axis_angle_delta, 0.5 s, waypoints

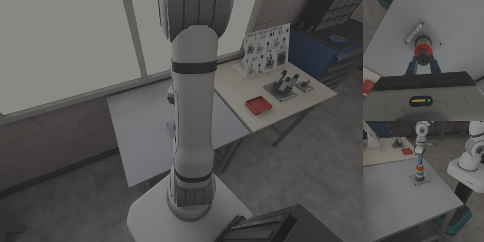R 373 -218 172, 0 0 -100, 82 58 0, 30. Camera -20 103 755, 46 -38 -80, -64 -77 0

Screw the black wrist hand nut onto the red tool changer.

position: 0.0 0.0 -1.4; rotation: 0.46 0.38 -0.81 0.5; gripper: 1.7
